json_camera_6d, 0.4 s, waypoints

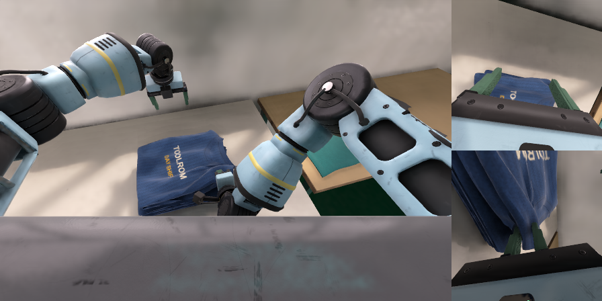R -19 91 607, -21 -28 94, -14 -94 -31, 22. L -203 -178 657, -7 41 91, 96 -21 16, 99. Base. Head 0 52. Camera 1431, 0 -62 -79
{"right": {"position": [-0.019, 0.091, 0.607], "rotation": [-0.967, 0.200, -0.159, -0.144, -0.940, -0.308], "gripper": 0.022}, "left": {"position": [-0.203, -0.178, 0.657], "rotation": [-0.256, -0.888, 0.381, 0.964, -0.208, 0.163], "gripper": 0.099}, "base": [0.000, 0.000, 0.000], "head": [0.000, 0.908]}

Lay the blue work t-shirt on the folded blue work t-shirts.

{"right": {"position": [-0.010, 0.116, 0.588], "rotation": [-0.967, 0.202, -0.156, -0.147, -0.940, -0.307], "gripper": 0.026}, "left": {"position": [-0.204, -0.177, 0.657], "rotation": [-0.256, -0.888, 0.381, 0.964, -0.208, 0.164], "gripper": 0.099}, "base": [0.000, 0.000, 0.000], "head": [-0.001, 0.908]}
